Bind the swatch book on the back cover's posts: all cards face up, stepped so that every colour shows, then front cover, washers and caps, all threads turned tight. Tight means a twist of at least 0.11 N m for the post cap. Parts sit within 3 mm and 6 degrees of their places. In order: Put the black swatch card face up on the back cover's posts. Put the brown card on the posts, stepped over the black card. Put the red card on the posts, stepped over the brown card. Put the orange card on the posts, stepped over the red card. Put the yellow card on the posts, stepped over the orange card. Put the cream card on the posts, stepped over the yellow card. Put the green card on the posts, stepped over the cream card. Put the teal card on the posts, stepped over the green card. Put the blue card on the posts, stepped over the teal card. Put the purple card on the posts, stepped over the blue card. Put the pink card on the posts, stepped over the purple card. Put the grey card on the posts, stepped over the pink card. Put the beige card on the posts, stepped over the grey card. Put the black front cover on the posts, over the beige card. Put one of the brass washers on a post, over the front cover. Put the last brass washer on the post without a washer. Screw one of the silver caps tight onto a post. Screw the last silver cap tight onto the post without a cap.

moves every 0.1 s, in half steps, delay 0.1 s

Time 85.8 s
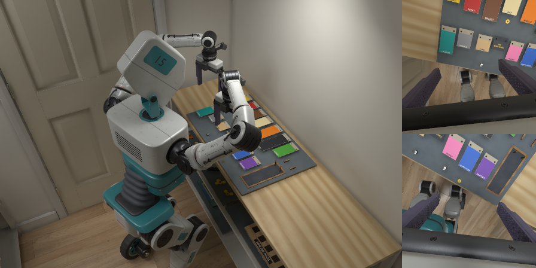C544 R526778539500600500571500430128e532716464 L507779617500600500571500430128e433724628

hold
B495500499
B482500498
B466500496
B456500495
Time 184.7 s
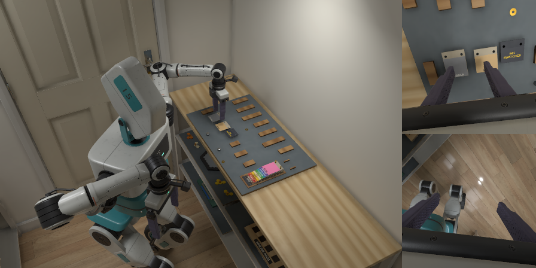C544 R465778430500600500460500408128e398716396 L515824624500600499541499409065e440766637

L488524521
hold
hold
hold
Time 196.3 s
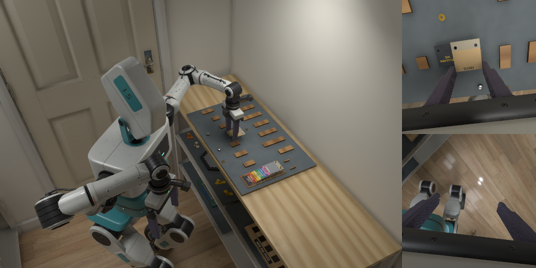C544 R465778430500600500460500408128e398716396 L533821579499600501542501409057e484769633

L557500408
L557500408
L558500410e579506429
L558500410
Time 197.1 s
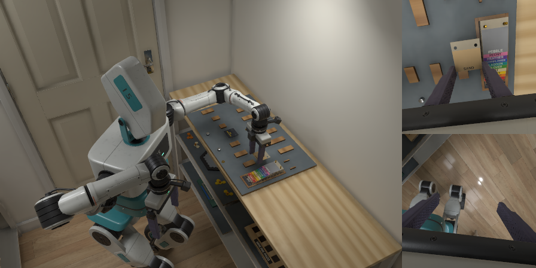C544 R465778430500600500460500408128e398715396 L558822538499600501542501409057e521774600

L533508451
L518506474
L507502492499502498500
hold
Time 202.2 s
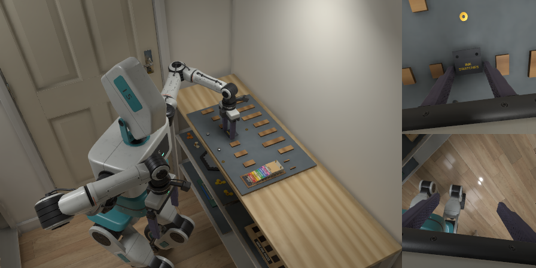C544 R465778430500600500460500408128e398716396 L528833594500600500542500409065e467765637

hold
L500500500500500500495
L500500500500500500495
hold
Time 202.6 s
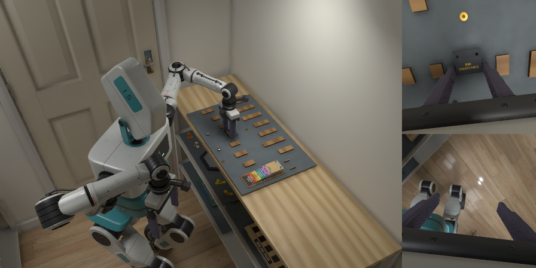C544 R465778430500600500461500408128e397716396 L528833594500600500542500409058e467765637

L500500500500500500495
hold
L500500500500500500495
L500496500500500500504
L500488500
L506470491
L515448477
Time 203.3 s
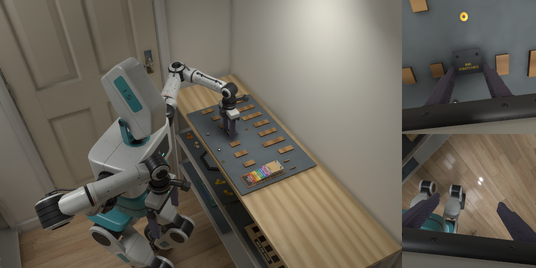C544 R465778430500600500460500408128e398716396 L528831594500600500542500409057e467765637

L530448456
L543468431
L553488416
L553498414e598518455
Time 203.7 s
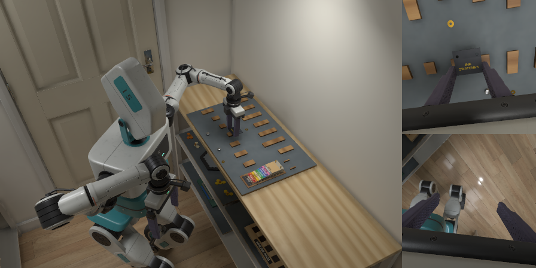C544 R465778430500600500460500408128e397716396 L535822585500600500542500409057e480768634

L553500414e593514451
L553500414e586514444
L556500414e581512438
L556500414
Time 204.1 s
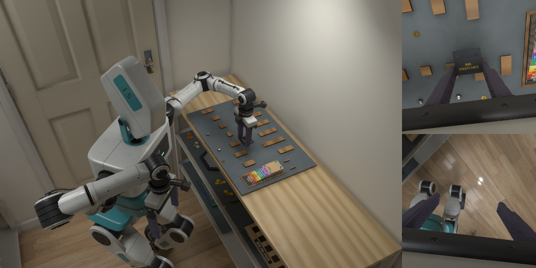C544 R465778430500600500460500408128e398715396 L548822563499600501542501409057e506773618

L556500414
L553500414
L553500414
L553502416
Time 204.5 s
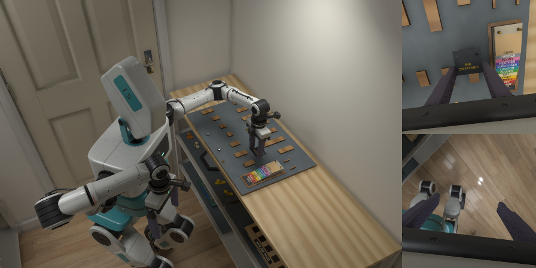C544 R465778430500600500460500408128e398716396 L558822546499600501542501409057e518774605

L547504428
L536508444
L524506465e513494468
L511502484
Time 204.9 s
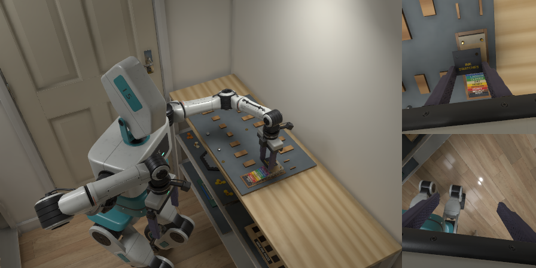C544 R465778429500600500460500408128e398715396 L568822531499600501542501409057e526775589

hold
hold
hold
hold
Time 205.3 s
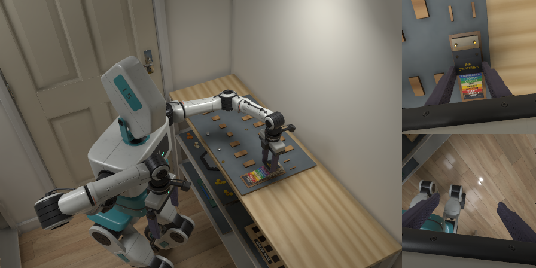C544 R465778430500600500460500408128e398715396 L569823529500600500542500409057e527774587

L517502510
L532504516
L526506511
L514506505
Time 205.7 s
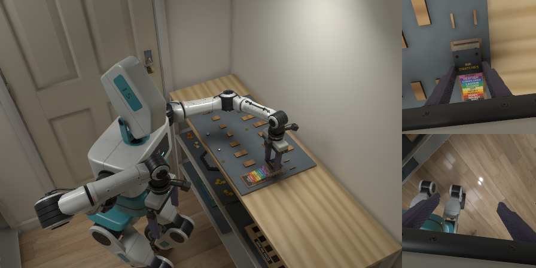C544 R465778430500600500460500408128e398715396 L574823531499600500542500409057e527774586

L504508502
L500512500
L500516500
L500516500500500500510
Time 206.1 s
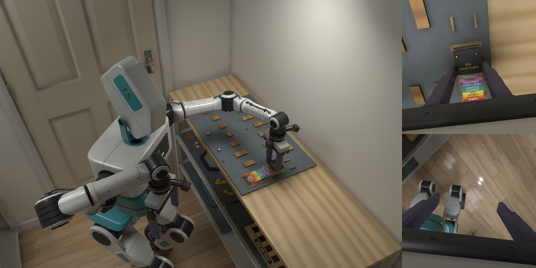C544 R465778430500600500460500408128e398715396 L574826531500600500542500409057e527774586

L500510500500500500506
hold
hold
hold
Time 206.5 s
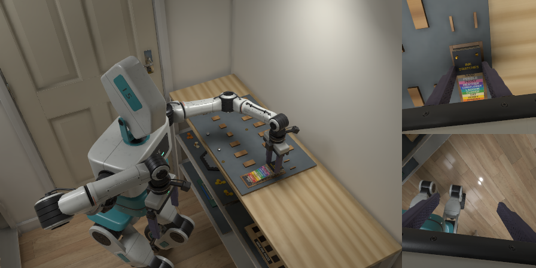C544 R465778430500600500460500408128e398715396 L574827531500600500542500409063e527775587

hold
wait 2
L488478504
L472460509
L444470519
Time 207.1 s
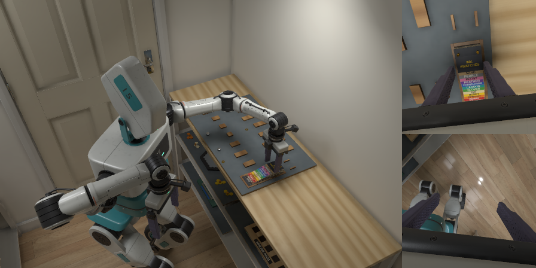C544 R465778430500600500460500408128e398715396 L573824531500600500542500409063e527775587

L420492527500500500460
L410500529
L407500529e467496559
L406500527
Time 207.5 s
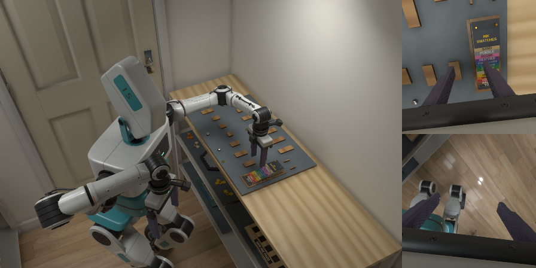C544 R465778430500600500460500408128e398716396 L553822538501600500542500409060e520774602

L407500529
L405502530500502503500
L407506529
L413518527
